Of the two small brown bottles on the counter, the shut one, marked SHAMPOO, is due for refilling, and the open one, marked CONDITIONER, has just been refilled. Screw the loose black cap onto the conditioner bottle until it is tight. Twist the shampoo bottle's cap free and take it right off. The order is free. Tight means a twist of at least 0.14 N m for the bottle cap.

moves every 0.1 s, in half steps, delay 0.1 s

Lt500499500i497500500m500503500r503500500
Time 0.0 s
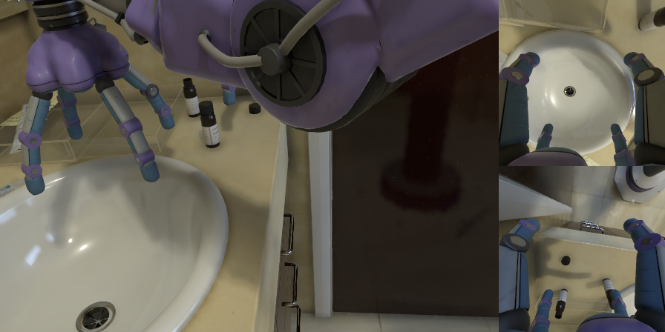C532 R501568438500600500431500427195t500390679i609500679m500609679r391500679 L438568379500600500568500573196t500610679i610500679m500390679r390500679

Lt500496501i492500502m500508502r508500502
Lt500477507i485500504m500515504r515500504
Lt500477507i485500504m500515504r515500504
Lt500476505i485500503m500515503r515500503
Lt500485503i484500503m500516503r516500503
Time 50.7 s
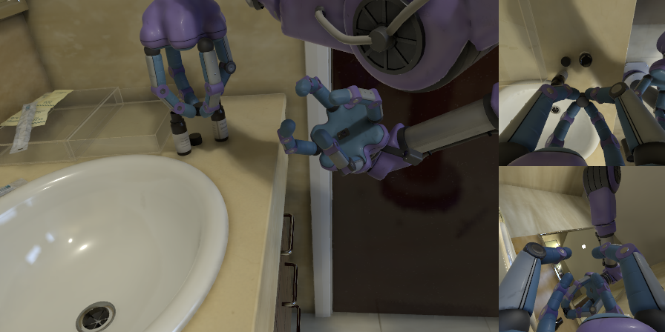C532 R516564382448436444481445581060t500460679i540500679m500540679r460500678 L469563404500600500576500565020t500522676i520501676m500482676r480500676

L459490508506464501500
L461500510512468500500i487499493
L471508509520476501500
L479508509531484501500
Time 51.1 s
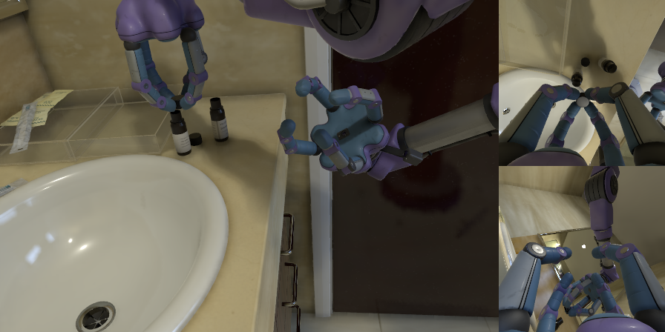C532 R516564382448436444481445581060t500460679i540500679m500540679r460500678 L460561406500600505558496582020t500522676i520500676m500482676r480500676

L491506505537490502500
L496500503535496503500
L500498498523498503500
hold
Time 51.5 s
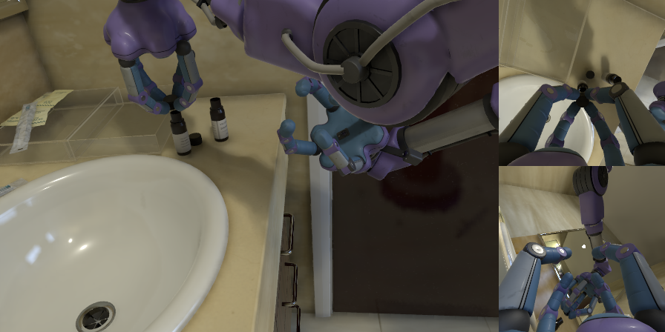C532 R516564382448436444481445581060t500460679i540500679m500540679r460500678 L458562408498596529553477582020t500522676i520500676m500482676r480500676

hold
hold
hold
hold
L500512502
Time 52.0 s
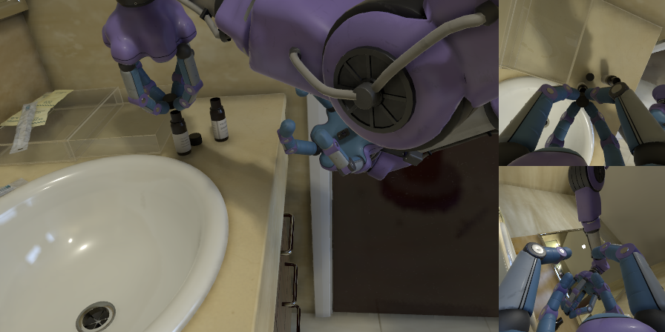C532 R516564382448436444481445581060t500460679i540500679m500540679r460500678 L458562408497595531552475582020t500522676i520500676m500482676r480500676

L501522504
L501520504
L501512504
L501508506
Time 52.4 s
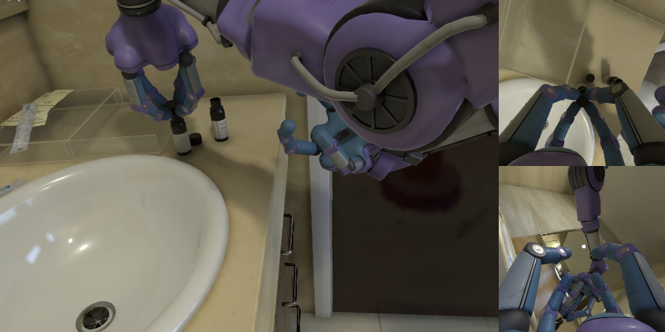C532 R516564382448436444481445581060t500460679i540500679m500540679r460500678 L458566409497595531552475582020t500522676i520500676m500482676r480500676

L499504508
L499500508498500500500
L499500508494500501500
L499502508486500500500
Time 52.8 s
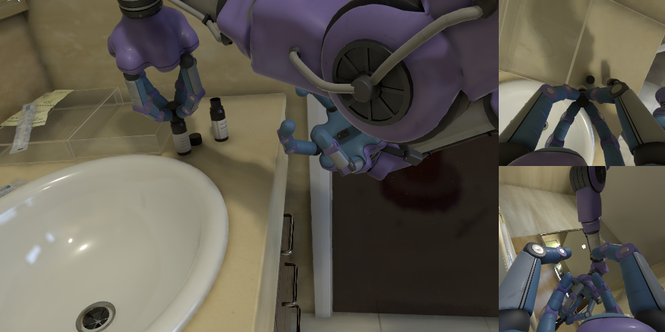C532 R516564382448436444481445581060t500460679i540500679m500540679r460500678 L458566410497596529552477582020t500522676i520500676m500482676r480500676

L499502508479500497500
L499500508475500498500
L499498506473500498500
L501500506475500498500
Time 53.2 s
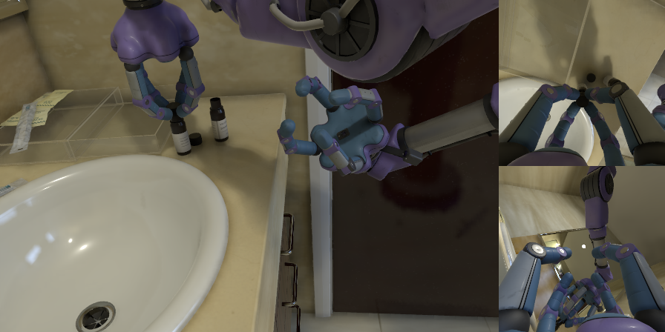C532 R516564382448436444481445581060t500460679i540500679m500540679r460500678 L458567411499599511552491585020t500522676i520500676m500482676r480500676

L499500504480500499500
L500502500486500500500
L500504498494500499500
L500506498
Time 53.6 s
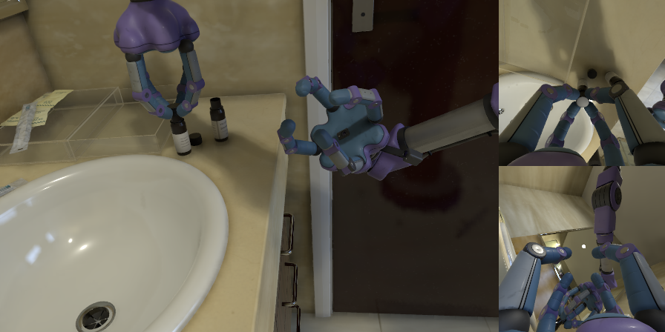C532 R516564382448436444481445581060t500460679i540500679m500540679r460500678 L458567411500600500552500585020t500522676i520500676m500482676r480500676

L500506500500500500500
L500504500
hold
hold
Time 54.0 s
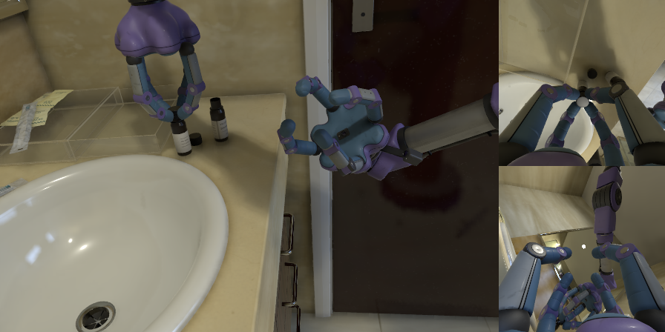C532 R516564382448436444481445581060t500460679i540500679m500540679r460500678 L458568411500600500552500585020t500522676i520500676m499482676r480500676

hold
L500504500t500491495i483500490m502514492r515500492
L500510500t500484491i474500483m502523485r524500485
L500514500t500484490i473500482m501524484r525500484
L500518500
